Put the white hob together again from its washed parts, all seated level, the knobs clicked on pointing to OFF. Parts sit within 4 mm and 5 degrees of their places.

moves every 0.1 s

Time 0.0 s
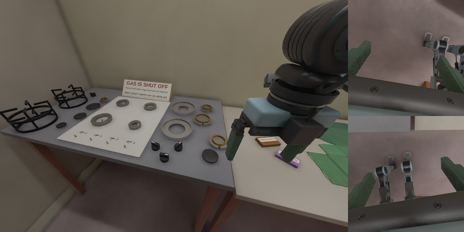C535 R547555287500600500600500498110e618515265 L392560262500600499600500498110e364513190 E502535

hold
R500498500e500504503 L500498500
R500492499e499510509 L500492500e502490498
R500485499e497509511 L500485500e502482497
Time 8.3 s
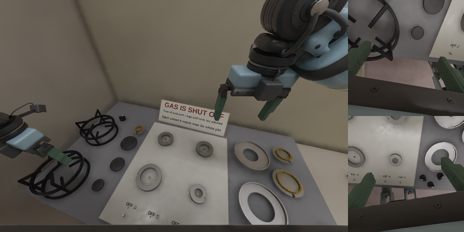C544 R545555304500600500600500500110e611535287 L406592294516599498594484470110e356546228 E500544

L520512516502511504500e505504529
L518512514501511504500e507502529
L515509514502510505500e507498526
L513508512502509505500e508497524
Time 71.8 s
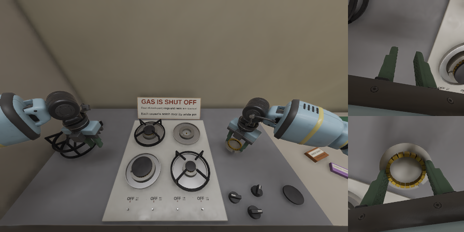C544 R570622328500600499561499420061e626558273 L415610318501600500600499501028e367546259 E500544

R442496528501514500500 L445489517500476501500
R443496527501514500500 L446489518500476500500
R443497527501514500500 L447490517500476500500
R443496527501513500500 L449490516500477501500e497495493
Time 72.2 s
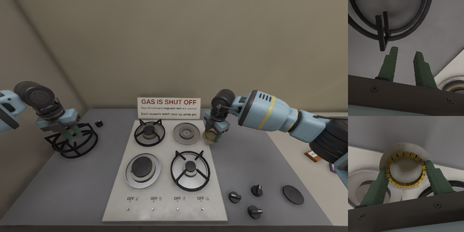C544 R545621340500600500542499409061e605560289 L391605325500600499593500537028e364546253 E500544

R442496527500513500500 L458492513501482501500e499494498
R445496526501513500500 L469494510500486500500
R454497522501511500500 L481497506500492500500
R465497517501509501500 L491498503
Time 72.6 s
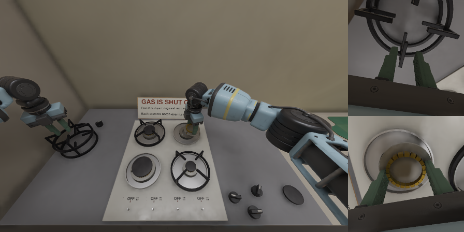C544 R523620350500600499525499403061e581560298 L379603329501600500585500552028e364544253 E500544

R478498511 L497499501
R490499506500502500500
R497499502
hold
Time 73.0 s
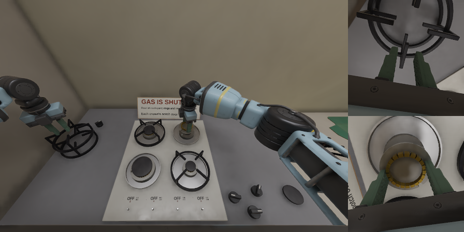C544 R518620353500600499521499402061e572560300 L379603329500600500585500552028e363544253 E500544

R500500500
hold
hold
R501505501
R503511502501499500500 L500501499
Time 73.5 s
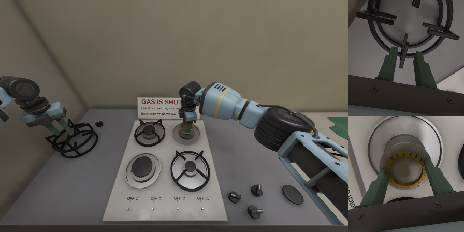C544 R519621353500600500522499402061e572560300 L379603329500600500585500552028e364544253 E500544

R503516502 L501508499
R502518501500499501500 L501515498
R500516500 L501520498
R500510501 L500520499
